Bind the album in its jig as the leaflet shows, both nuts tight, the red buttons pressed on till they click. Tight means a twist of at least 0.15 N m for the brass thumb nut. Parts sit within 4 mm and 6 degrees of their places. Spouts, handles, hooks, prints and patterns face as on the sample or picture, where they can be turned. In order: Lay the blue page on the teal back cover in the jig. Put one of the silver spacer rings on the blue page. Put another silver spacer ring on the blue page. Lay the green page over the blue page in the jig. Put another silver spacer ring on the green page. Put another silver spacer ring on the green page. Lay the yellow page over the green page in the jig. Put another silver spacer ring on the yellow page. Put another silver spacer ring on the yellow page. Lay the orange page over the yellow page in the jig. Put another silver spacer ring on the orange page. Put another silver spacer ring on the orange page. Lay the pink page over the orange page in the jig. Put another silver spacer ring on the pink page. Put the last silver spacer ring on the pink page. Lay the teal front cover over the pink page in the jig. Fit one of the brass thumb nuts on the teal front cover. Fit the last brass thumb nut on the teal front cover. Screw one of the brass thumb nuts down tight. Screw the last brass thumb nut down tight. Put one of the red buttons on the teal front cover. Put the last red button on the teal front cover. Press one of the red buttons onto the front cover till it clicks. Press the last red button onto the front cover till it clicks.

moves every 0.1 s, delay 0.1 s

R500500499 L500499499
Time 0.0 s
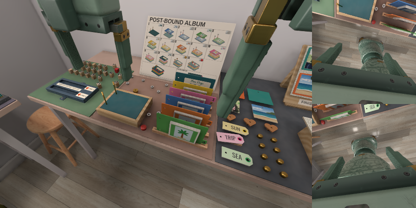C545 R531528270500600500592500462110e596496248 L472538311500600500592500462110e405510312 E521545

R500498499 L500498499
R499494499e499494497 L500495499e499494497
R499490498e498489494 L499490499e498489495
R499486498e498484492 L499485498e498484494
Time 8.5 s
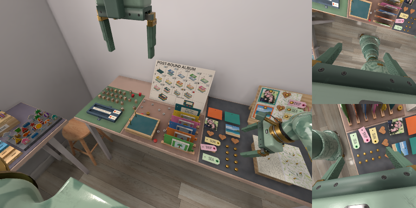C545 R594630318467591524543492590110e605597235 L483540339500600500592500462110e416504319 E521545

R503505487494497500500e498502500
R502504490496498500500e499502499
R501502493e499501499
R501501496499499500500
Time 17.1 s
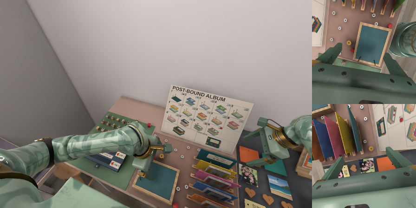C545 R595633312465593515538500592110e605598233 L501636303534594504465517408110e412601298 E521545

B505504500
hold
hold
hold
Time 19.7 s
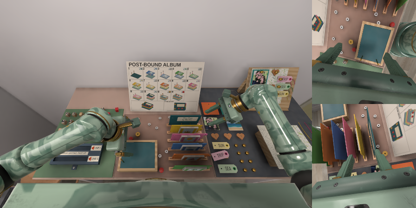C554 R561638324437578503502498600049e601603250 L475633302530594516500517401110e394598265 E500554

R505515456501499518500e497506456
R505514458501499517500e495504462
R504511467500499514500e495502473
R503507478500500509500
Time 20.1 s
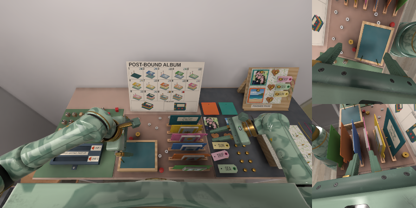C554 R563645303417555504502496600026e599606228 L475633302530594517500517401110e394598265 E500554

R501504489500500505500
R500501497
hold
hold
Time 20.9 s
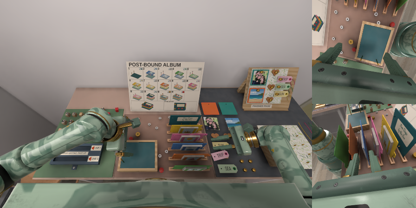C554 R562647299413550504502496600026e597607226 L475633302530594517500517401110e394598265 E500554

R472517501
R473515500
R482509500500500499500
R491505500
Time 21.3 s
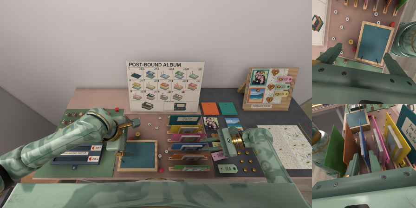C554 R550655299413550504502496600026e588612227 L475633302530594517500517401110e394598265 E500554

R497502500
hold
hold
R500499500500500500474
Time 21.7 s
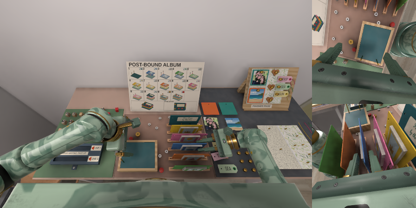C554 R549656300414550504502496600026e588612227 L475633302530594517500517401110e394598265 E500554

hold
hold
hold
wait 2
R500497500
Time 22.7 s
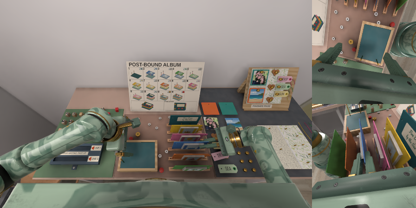C554 R550649300414551504502496600009e590611226 L475633301530594516500517401110e394598265 E500554

R516452499e529484498
R518454500499500501500e531481501
R514463500496500501500e527482505
R506475500492501500500
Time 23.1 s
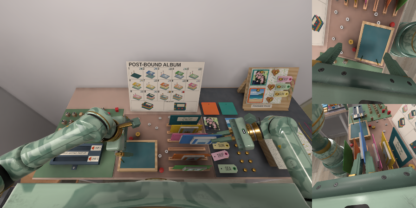C554 R557628299414551503503498600009e604603225 L475633302530594517500517401110e394598265 E500554

R492488500487502498500
R480496501484503497500
R474499501482503498500
R473500501482503498500
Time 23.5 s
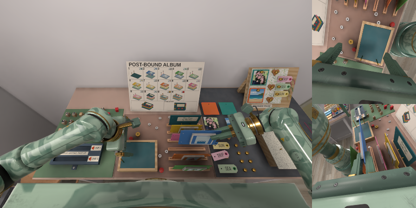C554 R550625300415553494507521598009e609600231 L475633302530594517500517401110e394598265 E500554

R473501500482503497500
R473500500482503497500e494503521
R472500500482503497500
R472500500482503497500
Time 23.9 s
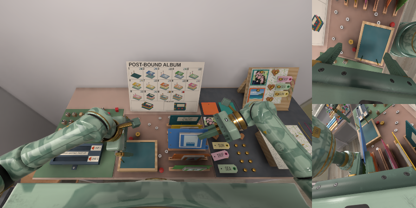C554 R540625300417553484511544589009e608600238 L475633302530594517500517401110e394598265 E500554

R473499501482504497500
R473499501482504497500
R472499500482503497500
R472499500482503497500
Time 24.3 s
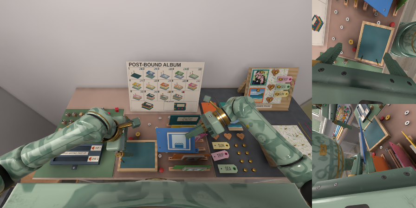C554 R526625301418550473518568571009e603602251 L475633302530594517500517401110e394598265 E500554

R473499501482503497500e483506519
R473499501482503498500
R475502500482503497500
R479505500482504497500
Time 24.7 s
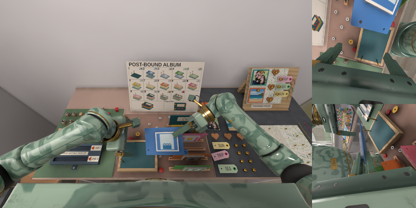C554 R514625301419544463524584548009e596604259 L475633301530594517500517401110e394598265 E500554

R485511500482504497500
R490516500483503497500 L501500499
R495518500485503498500 L506499498
R498516500488502498500 L514499495
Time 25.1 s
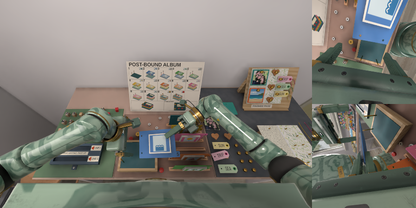C554 R509630302418538457528592526009e592604263 L476633301530594517500517401110e394598265 E500554

R500511500493501498500 L529499491
R500505500497501499500 L539499488500499500484
L535498489
L524498492
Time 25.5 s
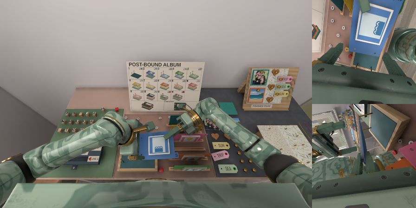C554 R509635302418535455530594516009e590605264 L488632297530594517501517401094e404603268 E500554

L511499495
L503500498
hold
hold
hold
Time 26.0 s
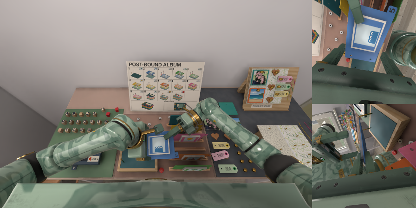C554 R509635302418535455531594516009e590605264 L493632296530594517501517401094e410605270 E500554

hold
L501504500
L502508501
L504513502500500499500
L506517503500500498500
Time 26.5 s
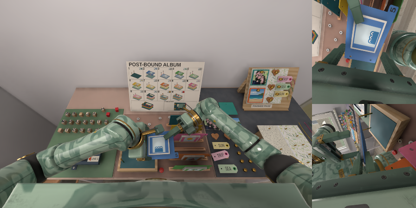C554 R509635302418535455531594516009e590605264 L493635296530594517501517401094e410606268 E500554

L505515502
L503509501
hold
L500501500
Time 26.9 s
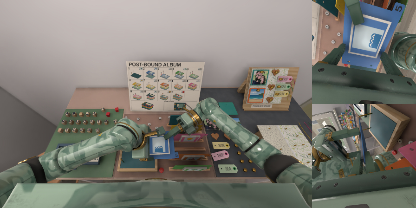C554 R509635302418535455531594516009e590605264 L495640297531594516502517401094e411607267 E500554

hold
L500500500500500500466
hold
hold
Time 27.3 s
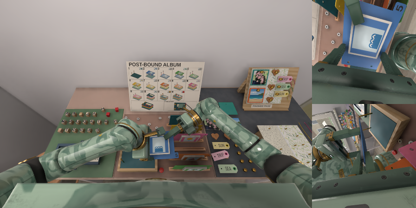C554 R509635302418535455531594516009e590605264 L495640297531594516502517401075e411607267 E500554

hold
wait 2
R500499500500500500517
hold
hold
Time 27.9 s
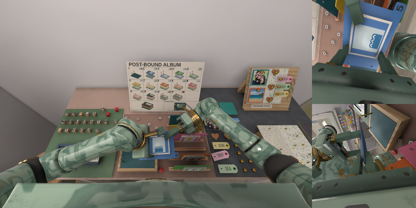C554 R509635302418535455530594516023e590605264 L495640297531594516502517401075e411607267 E500554

R500500499
R505498502
R514494508
R524490514
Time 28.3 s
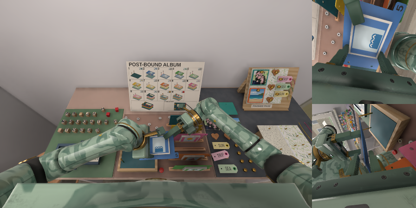C554 R510634302418535455531594516026e590604264 L495640297531594516502517401075e411607267 E500554

R531487518
R528488516 L497501499499500502500e501501498
R517492510 L490503498498500505500
R508496504 L482505497495500509500
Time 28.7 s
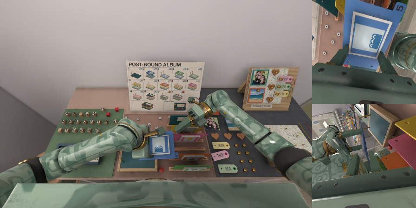C554 R521630309418535455531594516026e596599268 L495641297530594516501516401075e411607266 E500554

L475507496493500514500
L473508496492500516500
L473508496491500515500
L478506496493500512500
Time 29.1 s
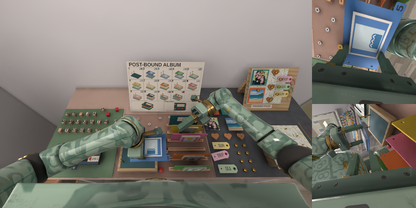C554 R524629310418535455530594516026e597598268 L485644296513599508499508400075e411605270 E500554

L486503498496500508500
L493501499498500504500
hold
hold
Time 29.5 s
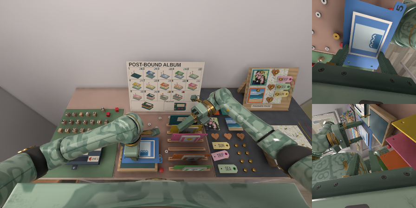C554 R524629310418535455530594516026e597598268 L479646295500600500499500400075e410603274 E500554

hold
L497501499
L494502499
L490502499
L488503499
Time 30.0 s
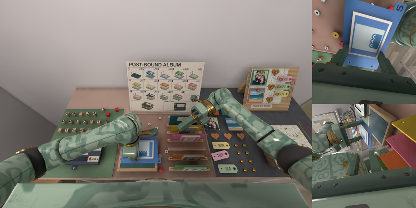C554 R524629310418535455530594516026e597598268 L477646295500600500499500400075e408603272 E500554

L492503499
L497503499
L499503499
L500504500
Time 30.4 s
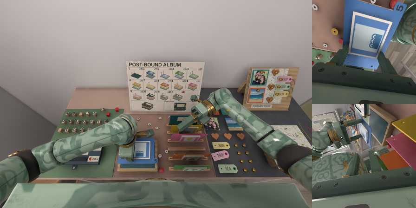C554 R524629310418535455530594516026e597598269 L474648295500600500499500400075e406602271 E500554

L500507500
L500511500e502505492
L500511500
L500509499
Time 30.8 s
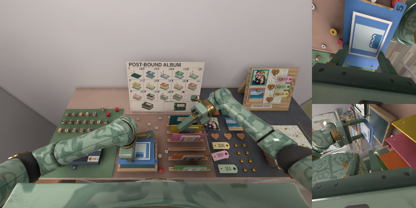C554 R524629310418535455530594516026e597598268 L474651295500600500499500400075e406604269 E500554

L500505499
hold
hold
hold
hold
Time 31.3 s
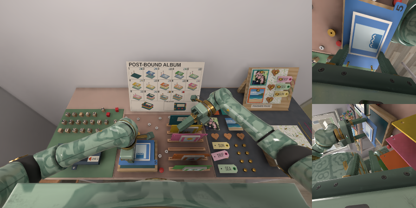C554 R524629310418535455530594516026e597598269 L474654295500600500499500400075e406605267 E500554

L500519500
L500536500
L500529499
L500514499500500500513
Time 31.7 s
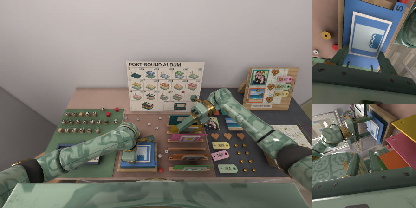C554 R524629310418535455530594516026e597598268 L474664294500600500499500400075e408607264 E500554

L500505500
hold
hold
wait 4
L500492500
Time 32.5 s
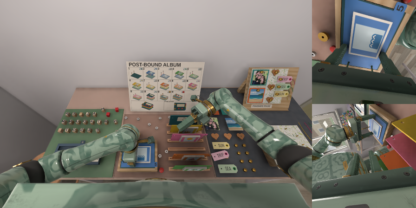C554 R524629310418535455530594516026e597598269 L474665295500600500499500400088e408607264 E500554

L501483500
L506473500
L514467500500500500460
L526468501500500500460
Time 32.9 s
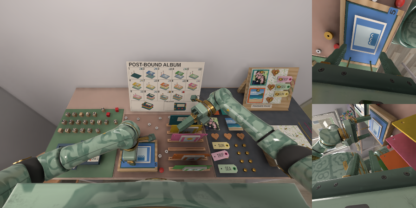C554 R524629310418535455530594516026e597598269 L476657294500600500499500400088e408606266 E500554

L536474500500500500460
L545480500500500500473e542503521
L551485501e549501519
L552487501e550497518
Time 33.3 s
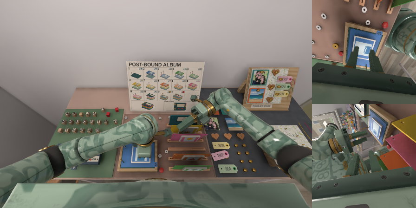C554 R524629310418535455530594516026e597598268 L493646294500600500499500400028e421606275 E500554

L549487500e546494515
L537490499e536495510
L524493500e524496505
L512496500
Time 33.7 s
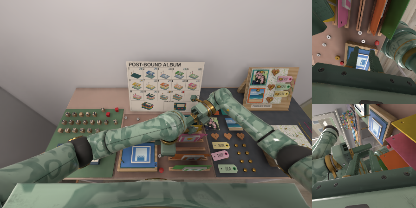C554 R524629310418535455530594516026e597598268 L512641294500600500499500400028e443604281 E500554

hold
hold
hold
hold
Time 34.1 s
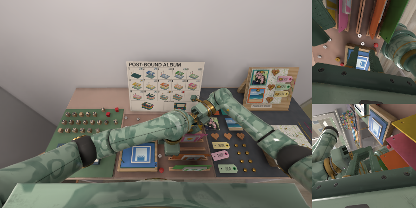C554 R524629310418535455530594516026e597598268 L513641294500600500499500400028e444604281 E500554

R503501497503499501500 L495502499
R506502494506499501500 L490505499
R511503490510498502500 L485512498
R517505486515497502500e512504477 L484520498
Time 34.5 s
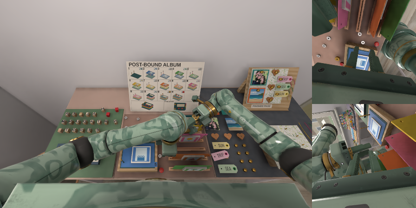C554 R526630307418537457529592525026e599599265 L509644294500600500499500400028e440605279 E500554

R519506484517497503500 L489528498
R520507483518497503500 L495533499
R520507483518497503500 L498535499
R520506484518497503500 L499535499
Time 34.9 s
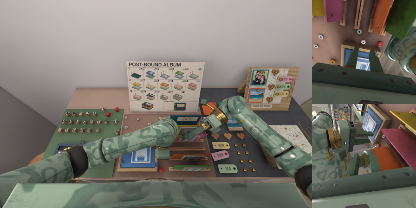C554 R535633300418545464524583550026e605600252 L506657293500600500499500400028e436609274 E500554

R520506484518497503500 L500535500
R520506484518497503500 L500533500
R520507483518496503500 L500527499
R519506483518496504500e503500467 L500519500
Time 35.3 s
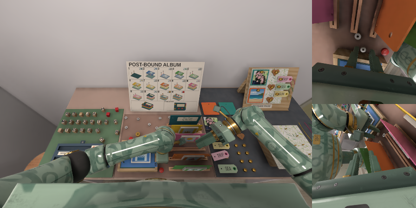C554 R542635294418550473519569570026e609599242 L506670294500600500499500400028e437610272 E500554

R519506484518497503500 L500510500
R519506484518497503500 L500503499500500500472
R520506484518497503500 L500500499
R520506484518497503500
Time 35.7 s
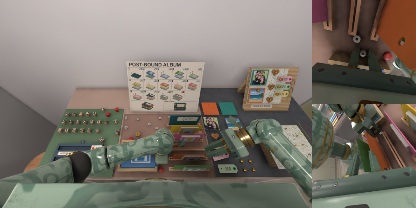C554 R551638287417553483513547587026e610599227 L506674294500600500499500400015e438610271 E500554

R519505484518496503500e492500469
R518505484518496503500
R517508485518497503500 L500496500
R515510487518497503500 L500489500
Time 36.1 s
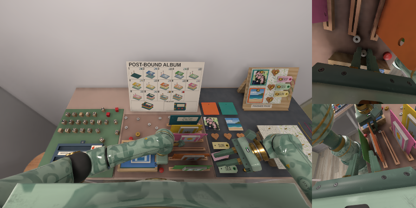C554 R559640280415553494507522597026e607598213 L506674294500600500499500400015e438610271 E500554

R511512491516497503500 L500474500
R507512494514497502500 L499461500
R503509497509498501500 L494456500500500500500
R500505499505499501500 L487458498
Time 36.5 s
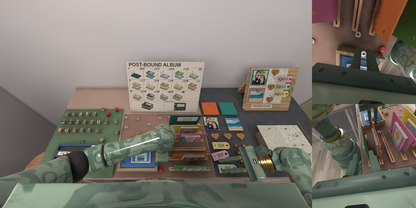C554 R564646276413550503502498600026e599600205 L505659293501600500499500400015e435609273 E500554

R499503500 L477465496
L466475493
L456484491
R500499500 L449490490e452494489
